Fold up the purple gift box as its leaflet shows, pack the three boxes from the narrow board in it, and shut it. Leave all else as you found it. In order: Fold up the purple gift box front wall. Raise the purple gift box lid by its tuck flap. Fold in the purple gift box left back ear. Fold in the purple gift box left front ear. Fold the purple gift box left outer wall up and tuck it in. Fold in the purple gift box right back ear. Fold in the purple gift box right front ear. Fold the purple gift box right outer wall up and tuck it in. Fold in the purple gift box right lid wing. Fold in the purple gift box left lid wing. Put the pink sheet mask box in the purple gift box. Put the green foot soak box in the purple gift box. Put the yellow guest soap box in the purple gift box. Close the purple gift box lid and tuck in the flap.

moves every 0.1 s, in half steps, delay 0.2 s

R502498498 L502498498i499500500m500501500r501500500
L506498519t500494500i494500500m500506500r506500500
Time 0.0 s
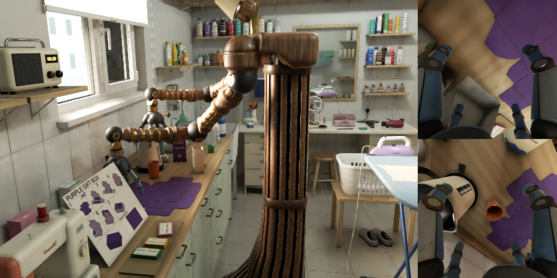C514 R413636794500600500487500401195t500390679i609500679m500609679r391500679e500574851 L385668670500600500512500599195t500610679i610500679m500390679r390500679e482605709

L511500549t500488500i488500500m500512500r512500500
L516498572t500489500i488500500m500512500r512500500
L518498576t500492500i489500500m500511500r511500500
L520486569t500494500i489500500m500511500r511500500
L528468557t500495500i489500500m500511500r511500500
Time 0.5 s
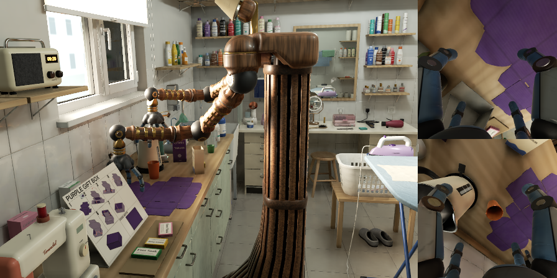C514 R413636794500600500487500401195t500390679i609500679m500609679r391500679e500574851 L388668684500600500512500599172t500597679i595500679m500405679r405500679e488604714

L537442546t500494500i489500500m500511500r511500500e528478535
L542420535t500493500i489500500m500511500r511500500e525464543
L538404522t500492500i489500500m500511500r511500500e512440552
L527398507t500491500i489500500m500511500r511500500e497436544
L518392498t500491500i488500500m500512500r512500500e485444530
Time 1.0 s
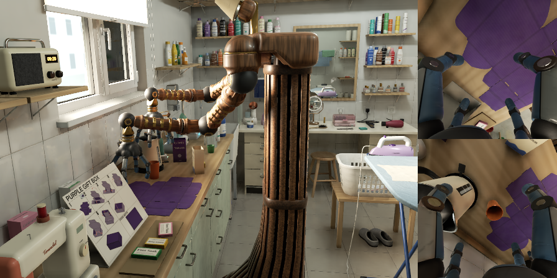C514 R413636794500600500487500401195t500390679i609500679m500609679r391500679e500574851 L397651696499600500513500599144t500586679i578500679m500422679r422500679e497597724

L513384491t500491500i488500500m500512500r512500500e477450522
L509402489t500491500i488500500m500512500r512500500e476458515
L505448491t500491500i488500500m500512500r512500500
Lt500489500i495500500m500505500r505500500
Lt500488500i495500500m500505500r505500500
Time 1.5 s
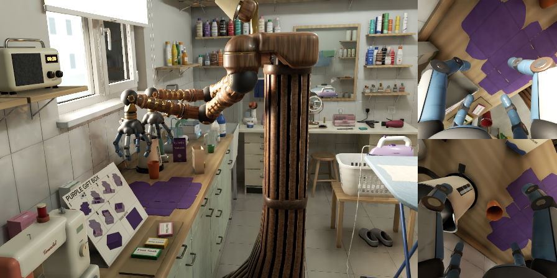C514 R413636794500600500487500401195t500390679i609500679m500609679r391500679e500574851 L400627695500600500513500599108t500570679i559500679m500441679r441500679e495586730

Lt500488500r503500500
Lt500498499i493500499m500507499r507500499
Lt500490497i482500495m500518495r518500495
L505498494t500497499i498500499m500502499r502500499
Lt500490499i492500498m500508498r508500498
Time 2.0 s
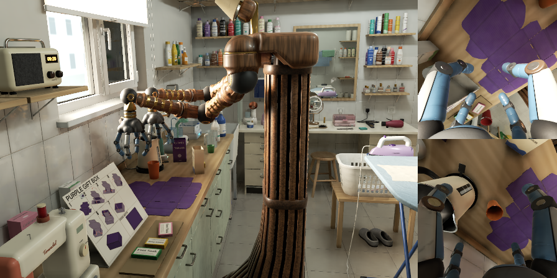C514 R413636794500600500487500401195t500390679i609500679m500609679r391500679e500574851 L400627695500600500513500599087t500557678i550500678m500450678r450500678e494586730

L502498496t500501501i509500502m500491502r491500502
Lt500502501
Li508500502m500492502r492500502
hold
Rt500518507i491501504m500491504r509500504
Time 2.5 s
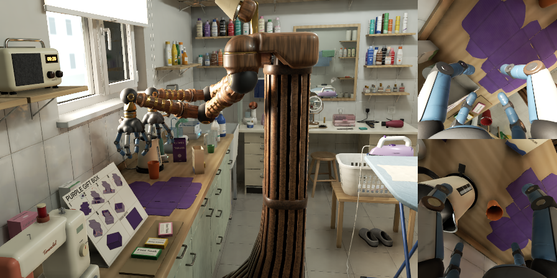C514 R413636794500600500487500401195t500390679i609500679m500609679r391500679e500574851 L401627695500600500513500599088t500554678i553500678m500447678r447500678e494586730

Rt500556513i473502510m500473510r527501510
Rt500592504i446504512m499446512r554503512
Rt500609477i439504507m499439508r561503508
Rt500581469i456503502m499456502r544502502
hold
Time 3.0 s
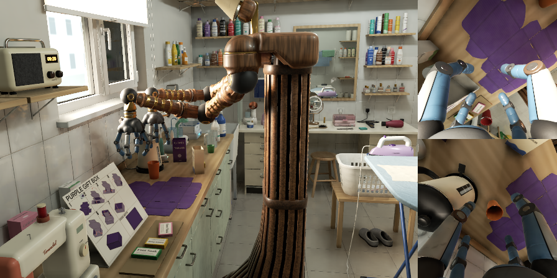C514 R413636794500600500487500401057t500486685i562504692m499563692r437503692e500574851 L401627695500600500513500599089t500554679i554500679m500446679r446500679e494586730

Rm500491499r510501499
Rt500499500i494500497m500493497r507500497
Rt500491507i489498484m501489484r511499484
Rt500486510i491496462m501491461r509497461
Rt500484511i501496450m501501450r498497450
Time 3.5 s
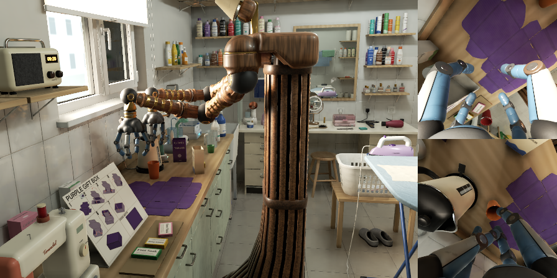C514 R413636794500600500487500401000t500523664i533505686m499532686r469503686e500574851 L401627695500600500513500599089t500554679i554500679m500446679r446500679e494586730

Rt500485510i504497461m500499458r495498461
Rt500486509i508499480m500498471r493499480
Rt500491505i505499494m500504492r495500494
Rt500492504i504500498m500503497r496500498
Rr497500499
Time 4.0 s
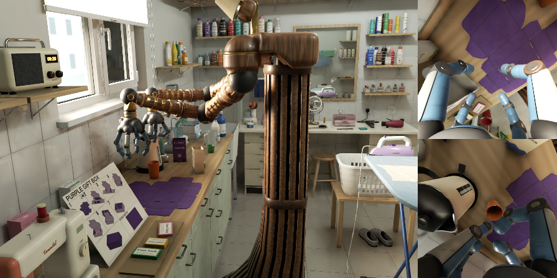C514 R413636794500600500487500401008t500506675i533500633m500533633r469500633e500574851 L401627695500600500513500599089t500554679i554500679m500446679r446500679e494586730

B494501499
B483504498
B471507496
B460509494
B450511493
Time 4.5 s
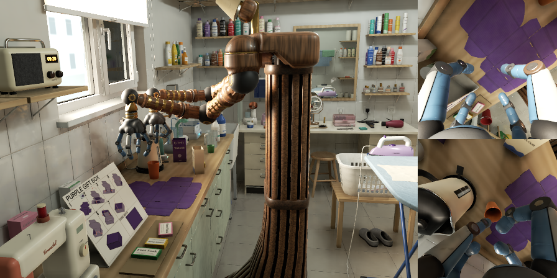C514 R419636793501600500487500401014t500500679i534500632m500534632r466500632e508574849 L406627694501600500513500599089t500554679i554500679m500446679r446500679e501586728

B443512493
B440513492
B439514491
B441514491
B446512493
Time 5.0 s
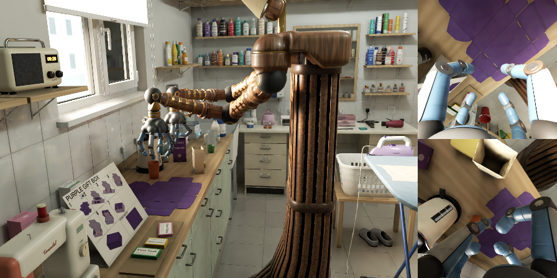C514 R453635786500600500484500401014t500500679i534500632m500534632r466500632e542574840 L437626688500600500516500599089t500554679i554500679m500446679r446500679e531586719

B453510494
B462508494
B473506496
B486503498
hold
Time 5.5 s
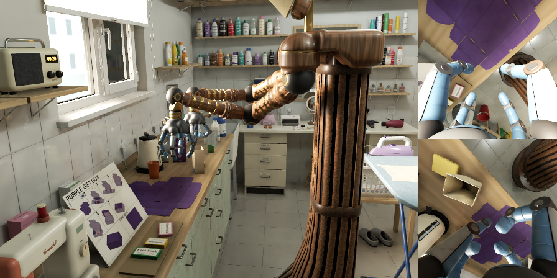C514 R478635780500600500482500402014t500500679i534500632m500534632r466500632e567574832 L460626682500600500518500598089t500554679i554500679m500446679r446500679e554586712

hold
hold
hold
hold
hold
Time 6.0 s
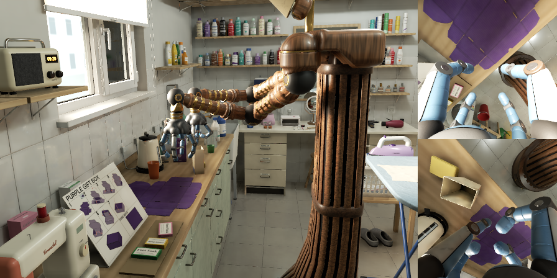C514 R477636781500600500482500402014t500500679i534500632m500534632r466500632e568574832 L459627682500600500518500598089t500554679i554500679m500446679r446500679e555586712

hold
hold
hold
hold
hold
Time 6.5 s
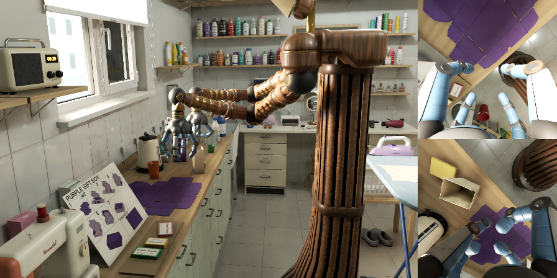C514 R478636780500600500482500402014t500500679i534500632m500534632r466500632e568574831 L460627682500600500518500598089t500554679i554500679m500446679r446500679e555586711

L502496498
L496494498502502502500
L488492499502504504500
L482492498504504504500e485504492
L478490500505506507500e481506490
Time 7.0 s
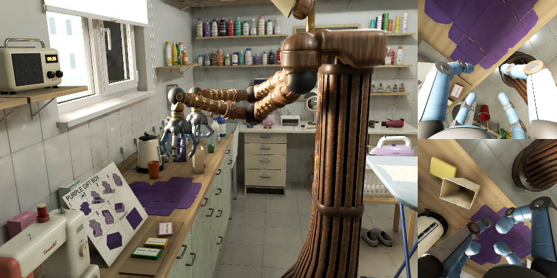C514 R478636780500600500482500402014t500500679i534500632m500534632r466500632e569574832 L458626682499600500520500598089t500554679i554500679m500446679r446500679e555585711

L474486501505508509500e479504490
L468482502505510509500e477502489
L464480500505510511500e474504485
L460478502507512513500e472504485
L458476501507514513500e470504483
